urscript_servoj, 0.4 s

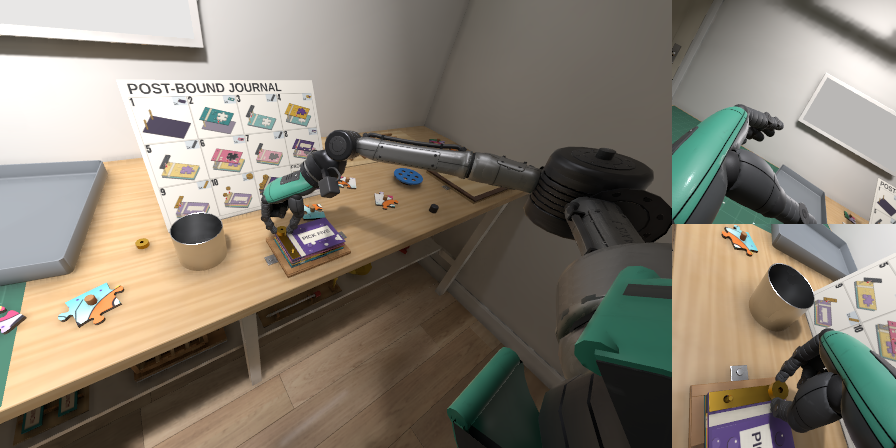R joints 108 69 -102 100 107 -48 -29, 553 -250 56, -2 0 -100, 61 79 -1, 7, tips 11 31 124, 18 62 125, 7 45 69, -10 42 62, -21 40 56. L joints -10 12 70 140 104 -57 26, 364 393 286, 69 -71 -14, -69 -60 -41, 96, tips 15 12 123, 21 -106 124, 4 -106 125, -13 -107 122, -28 -104 102. Torso joints 152. Base. Head -37 29. Camera 181 -54 439, 56 -52 -64, -58 -80 15
servoj([1.8804, 1.2069, -1.7756, 1.7505, 1.8725, -0.8463, -0.4986]) # right
rq_move(236) # right
set_thumb([0.011, 0.031, 0.124]) # right
set_index([0.018, 0.062, 0.125]) # right
set_middle([0.007, 0.045, 0.069]) # right
set_ring([-0.010, 0.042, 0.062]) # right
set_little([-0.021, 0.040, 0.056]) # right
servoj([-0.1748, 0.2107, 1.2233, 2.4499, 1.8133, -0.9872, 0.4516]) # left
rq_move(0) # left
set_thumb([0.015, 0.012, 0.123]) # left
set_index([0.021, -0.106, 0.124]) # left
set_middle([0.004, -0.106, 0.125]) # left
set_ring([-0.013, -0.107, 0.122]) # left
set_little([-0.028, -0.104, 0.102]) # left
set_torso([0.152])
set_base([0.000, 0.000, 0.0000])
set_head([-0.6401, 0.5085])

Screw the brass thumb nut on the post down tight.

servoj([1.8810, 1.2073, -1.7758, 1.7511, 1.8711, -0.8465, -0.4970]) # right
rq_move(222) # right
set_thumb([0.016, 0.027, 0.124]) # right
set_index([0.015, 0.067, 0.125]) # right
set_middle([0.007, 0.045, 0.068]) # right
set_little([-0.021, 0.040, 0.055]) # right
set_base([0.000, 0.000, -0.0001])
